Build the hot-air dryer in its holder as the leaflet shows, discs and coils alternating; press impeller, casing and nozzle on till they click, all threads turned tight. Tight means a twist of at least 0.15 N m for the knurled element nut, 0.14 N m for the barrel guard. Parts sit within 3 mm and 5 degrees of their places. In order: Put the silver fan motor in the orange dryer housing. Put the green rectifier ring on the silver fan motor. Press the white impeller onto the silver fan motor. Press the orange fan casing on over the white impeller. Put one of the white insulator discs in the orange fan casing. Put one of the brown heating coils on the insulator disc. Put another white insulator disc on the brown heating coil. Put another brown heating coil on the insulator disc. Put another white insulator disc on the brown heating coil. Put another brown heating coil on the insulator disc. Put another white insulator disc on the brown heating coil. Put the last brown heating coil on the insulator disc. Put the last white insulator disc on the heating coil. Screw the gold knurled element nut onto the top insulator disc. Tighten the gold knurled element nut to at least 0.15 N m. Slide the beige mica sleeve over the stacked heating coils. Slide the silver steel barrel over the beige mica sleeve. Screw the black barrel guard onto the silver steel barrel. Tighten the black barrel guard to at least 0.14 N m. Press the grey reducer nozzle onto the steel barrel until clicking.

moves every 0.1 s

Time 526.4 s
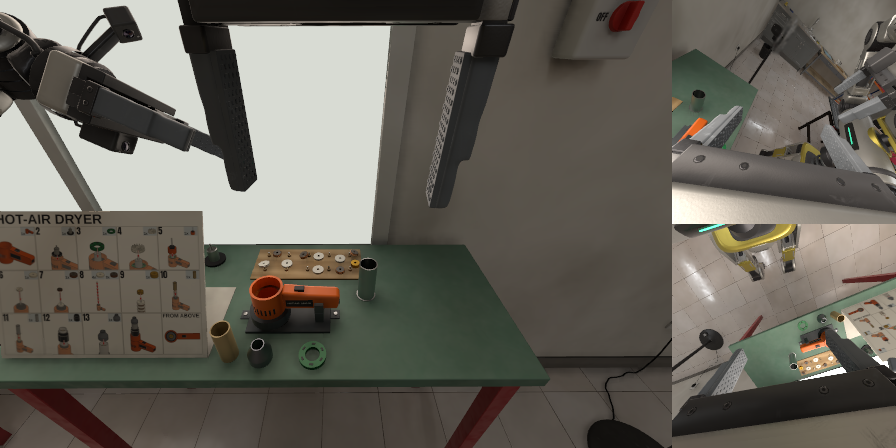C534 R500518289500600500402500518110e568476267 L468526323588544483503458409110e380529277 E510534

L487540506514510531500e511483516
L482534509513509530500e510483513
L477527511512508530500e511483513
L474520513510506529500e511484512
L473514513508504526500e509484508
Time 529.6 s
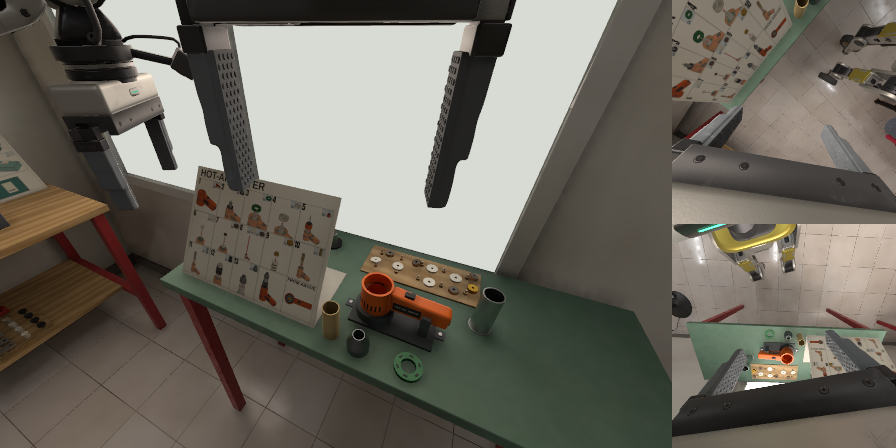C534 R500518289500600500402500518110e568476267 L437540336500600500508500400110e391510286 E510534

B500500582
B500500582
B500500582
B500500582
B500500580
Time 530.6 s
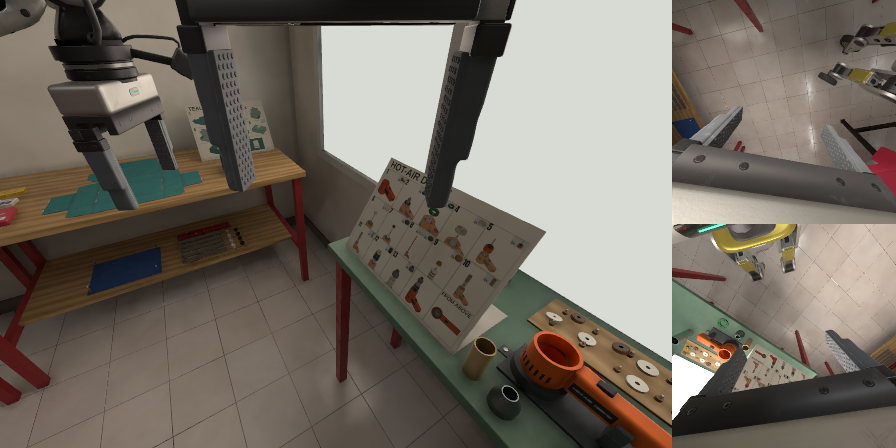C534 R500518289500600500402500518110e568476267 L437540336500600500508500400110e391510286 E510534

B500500557
L501499500 B500500551
B500500544
L501500500 B500500537
B500500530
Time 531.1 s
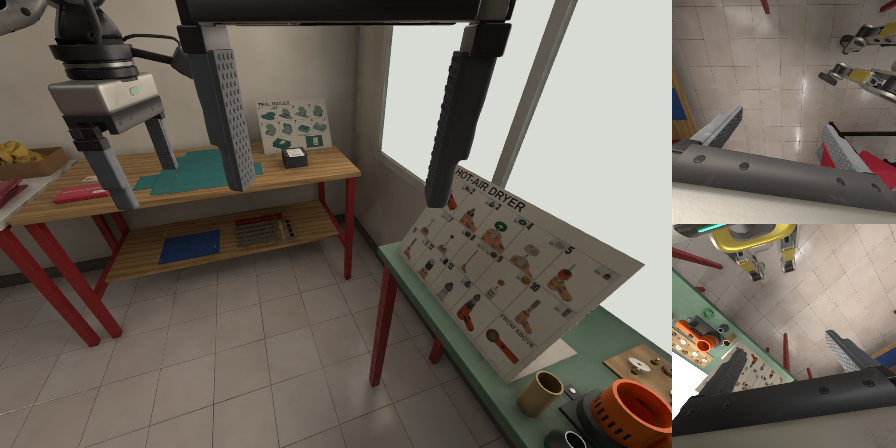C534 R500518289500600500402500518110e568476267 L438540336500600500508500400110e391510286 E510534

B500500523
B500500515
R501500500 L501500501 B500500507
B504500502
B515500500
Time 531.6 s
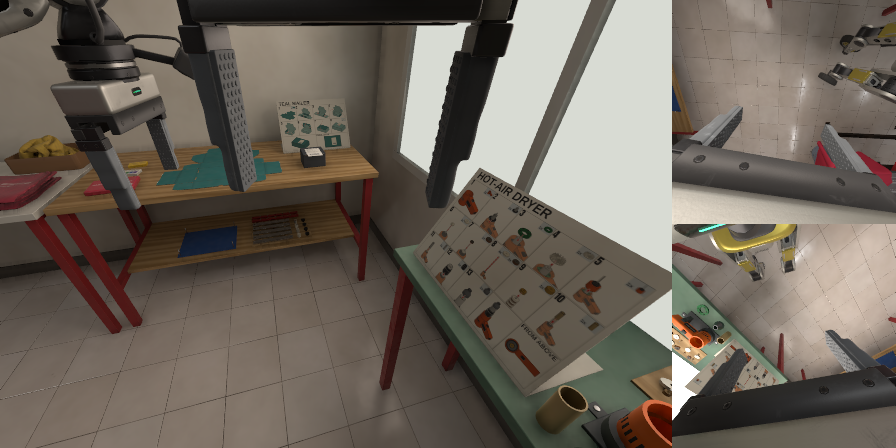C534 R500518289500600500402500518110e568476268 L438540337500600500508500400110e391510287 E510534

B528500500
B541500500
B550500500
B557500500
B561500500
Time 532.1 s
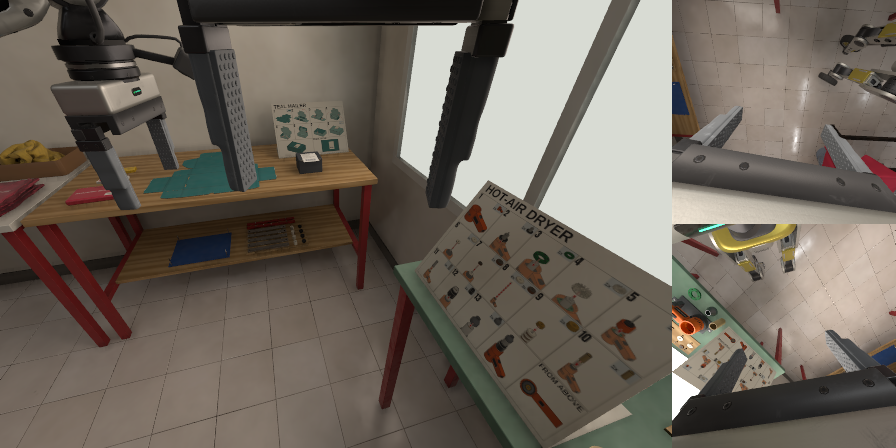C534 R500518289500600500402500518110e568476267 L438540336500600500508500400110e391510287 E510534

B562500500
B559500500
B554500500
B546500500
B536500500
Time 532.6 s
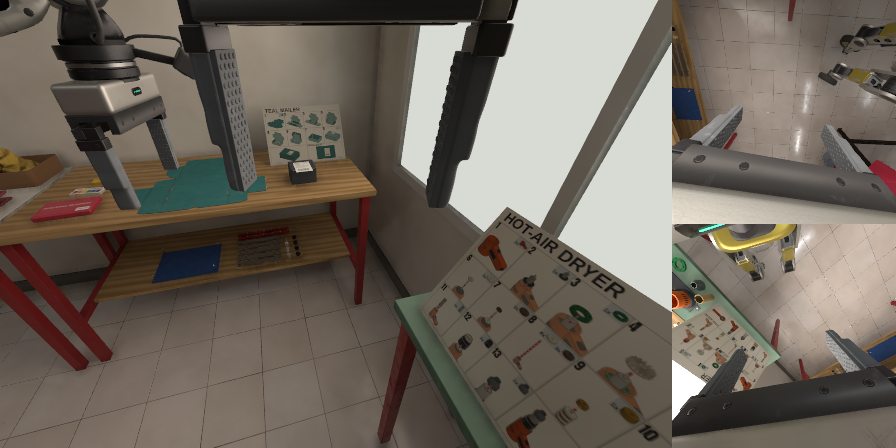C534 R500518289500600500402500518110e568476267 L438540336500600500508500400110e391510286 E510534

B524500500
B511500500
B502500497
B500500491
B501500484
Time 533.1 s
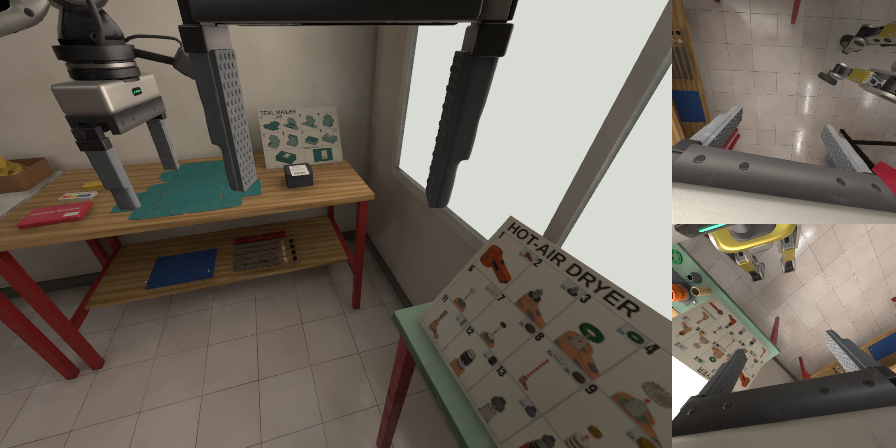C534 R500518289500600500402500518110e568476268 L438540337500600500508500400110e392510287 E510534

B503500477
R501500501 L501500501 B505500470
L501500500500501500500 B506500463
B506500457
B507500451
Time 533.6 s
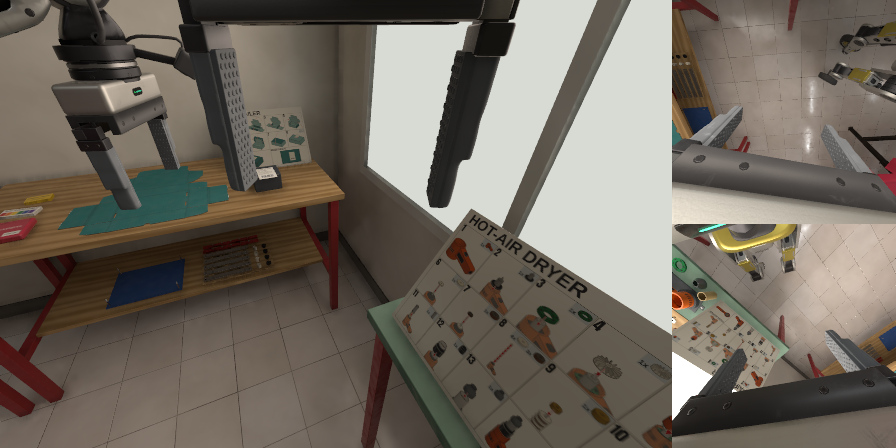C534 R500518289500600500402500518110e568476267 L438540337500600500507500400110e392510287 E510534

B508499445
L501500500 B508499440
B509499435
B509500431
B510500427
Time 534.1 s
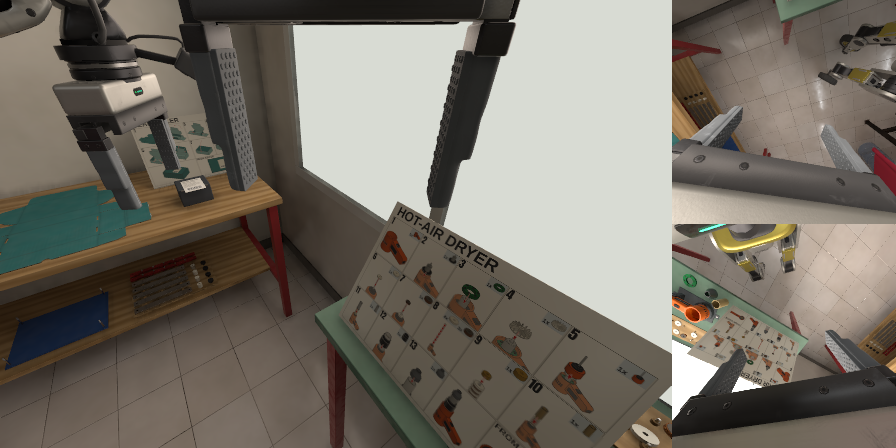C534 R500518289500600500402500518110e568476267 L438540336500600500507500400110e392510287 E510534

L500500501 B510499424
R501500500 B511499421
B511499419
B511499418
B511499417
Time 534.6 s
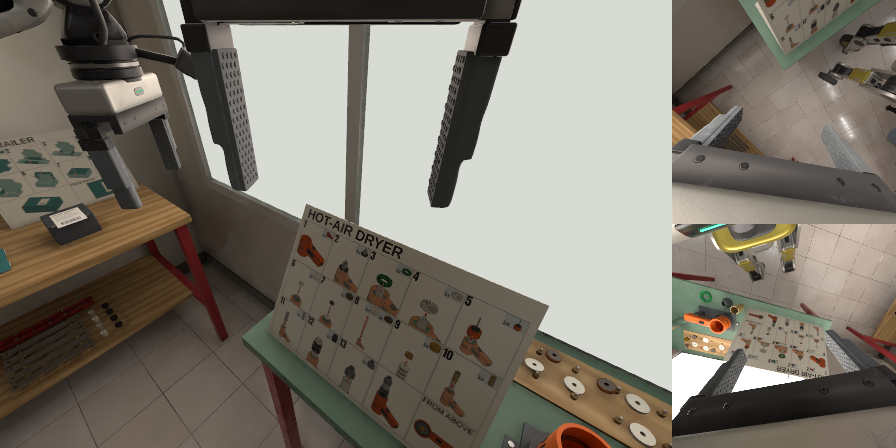C534 R501518289500600500402500518110e569476267 L438540337500600500507500400110e392510287 E510534

B511499417
B511499417
B511500418
B511500420
B511499423
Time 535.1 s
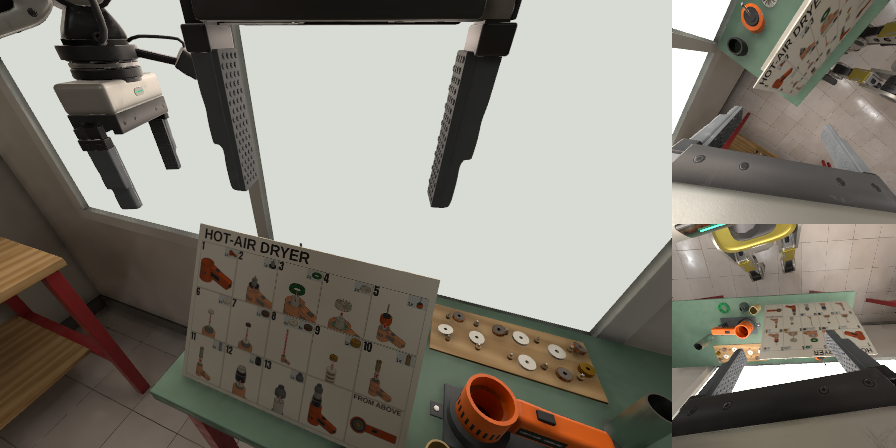C534 R501518289500600500402500518110e569476267 L438540337500600500507500400110e392510287 E510534

B510499426
B509499429
B509499433
B509500437
B508500442
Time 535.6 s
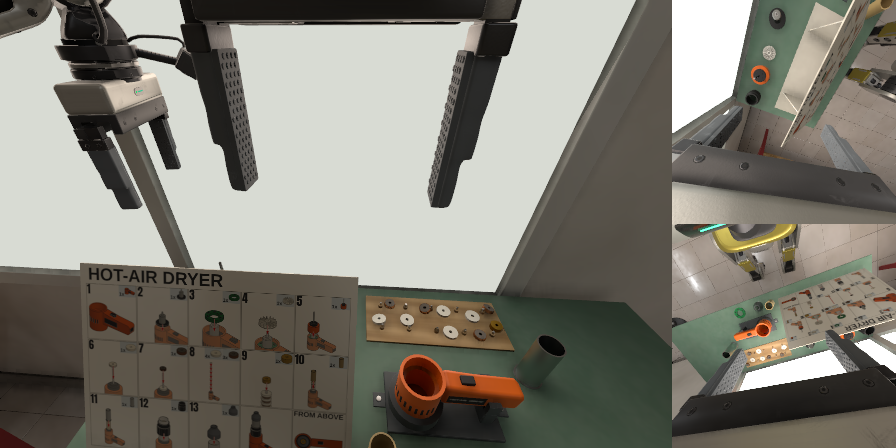C534 R501518289500600500402500518110e568476267 L438540337500600500507500400110e392510287 E510534

B507500448
B506500454
L499500499 B505500460
R499500500 L499500499 B504499467
B504500474
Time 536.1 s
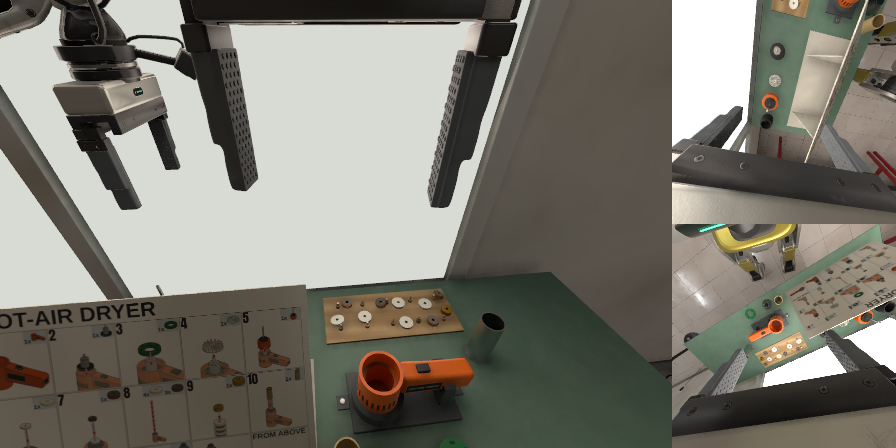C534 R501518289500600500402500518110e568476267 L438540337500600500507500400110e392510287 E510534

B503500481
L499500500 B502500488
R499500500 B501500494
L499500499
hold
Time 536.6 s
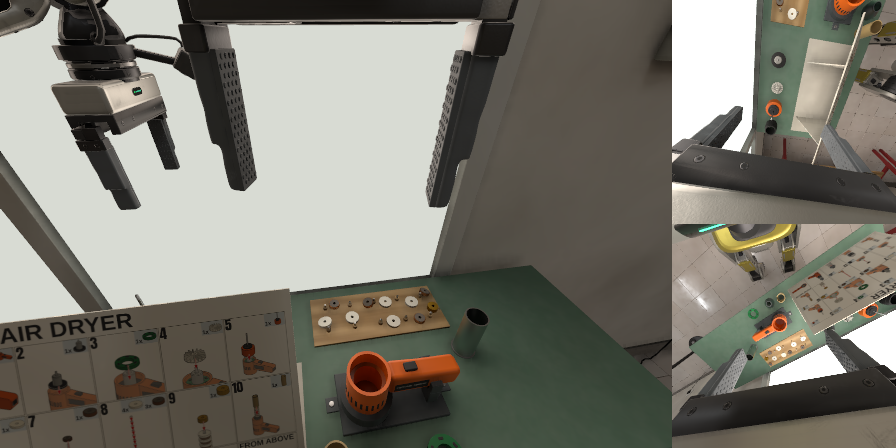C534 R500518289500600500402500518110e568476267 L438540336500600500507500400110e391510287 E510534

hold
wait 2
E499506
E499513
E499514
hold
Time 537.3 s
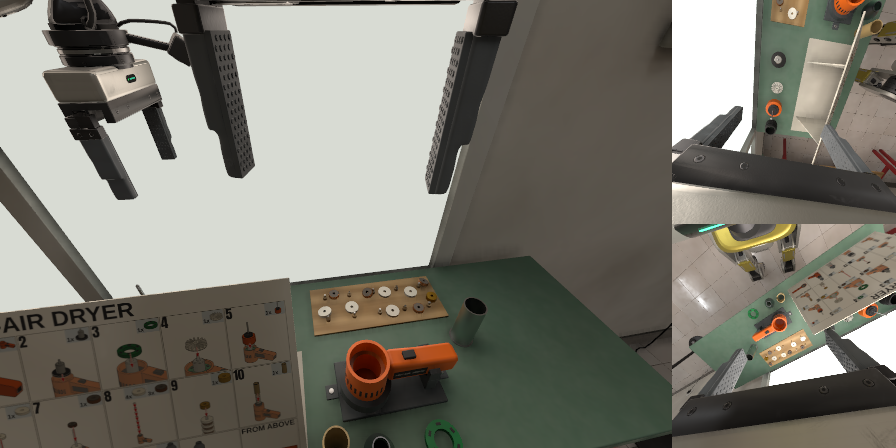C536 R500518289500600500402500517110e568475268 L437540336500600500508500400110e391509287 E509536

hold
hold
hold
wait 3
R512495506 L504512503500500500460
R525492513 L509526506500500500460
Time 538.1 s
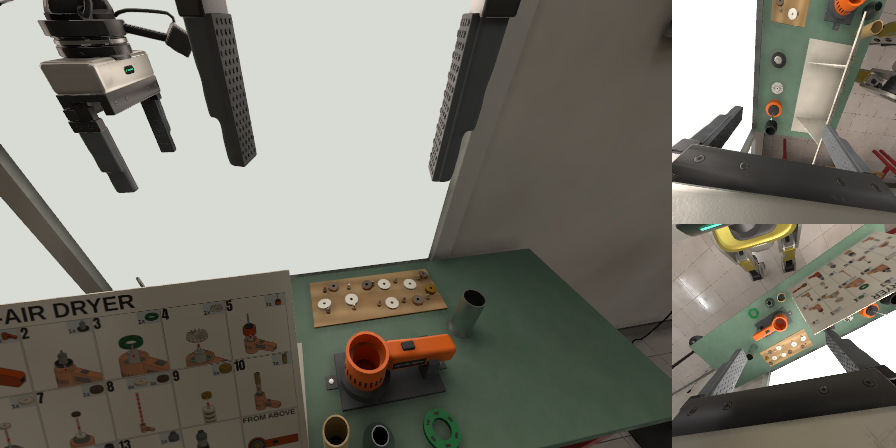C537 R502516290500600500401500517110e570475268 L438541337500600500508500400104e391509287 E509537

R536498517 L513537508500500500460
R543507517 L513543508500500500469
R547512514e538513495 L512546508
R548514511e538513491 L513546508
R548516506e538516489 L513545508
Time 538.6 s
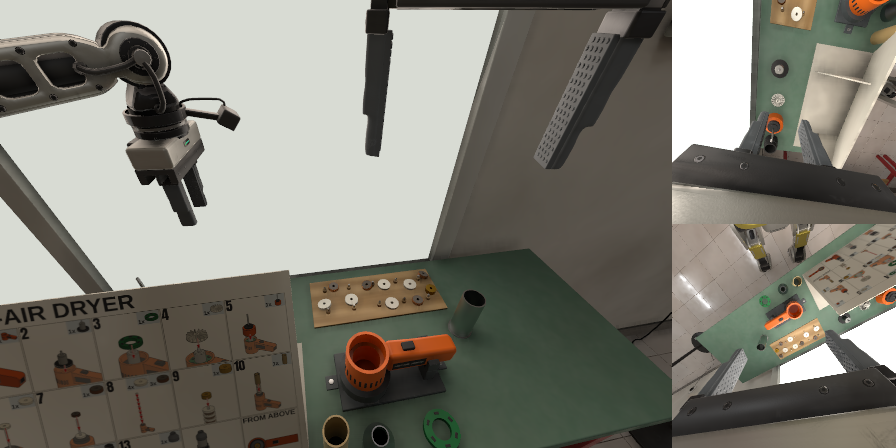C537 R525520298499600500402499517110e588482266 L445564341500600500508500400043e393516292 E509537

R547518501e538518487 L512546508
R546519496e538519483 L512546508
R546520491e537521479 L512545508
R544520486e536522476 L512545507
R542520482e534523473 L511546507
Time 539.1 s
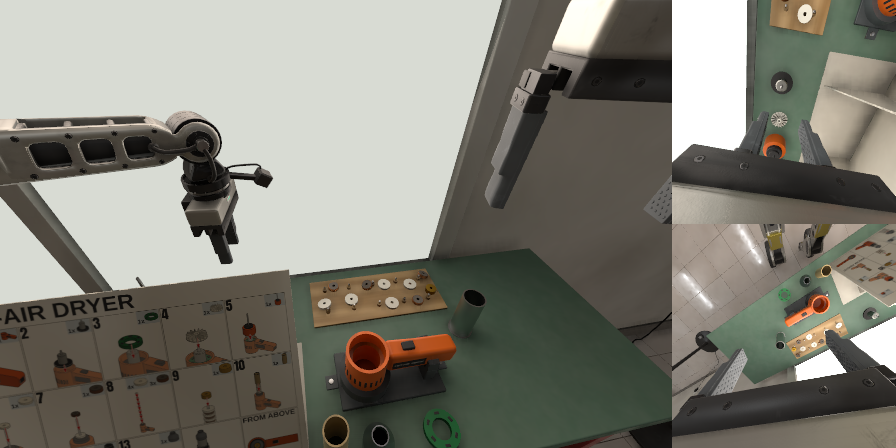C537 R550530294499600500401499517110e609493255 L452590345500600500508500400043e398524298 E509537

R540521479e531525470 L510546507
R538522476e529527467 L509544506
R536523474e526529465 L507536504
R531524473 L503527502
R522523478 L501515501
